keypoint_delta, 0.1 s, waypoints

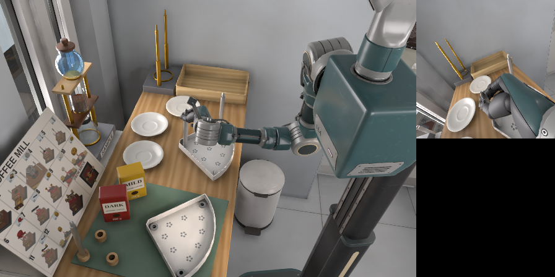R -42 832 996, -68 54 49, 58 0 81, 1, tips 16 37 123, 21 50 125, 5 57 125, -13 56 122, -28 51 109. Base. Camera 993, 4 69 73, 100 -5 0

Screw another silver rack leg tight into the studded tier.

R496506488519500525518501515t504537479i498480490m500490495r501492497l500500500 B500500500
